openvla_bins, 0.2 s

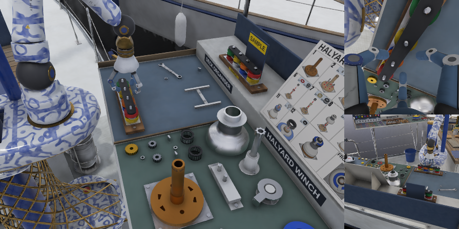R -174 -101 1052, -5 78 63, 95 -15 26, 58, tips 0 -35 138, 31 21 138, -31 22 138. Base. Camera 1577, 1 -75 -66

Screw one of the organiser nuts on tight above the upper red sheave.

128 127 127 128 128 128 106 128 129 127 128 127 127 128 127 127 128 128 128
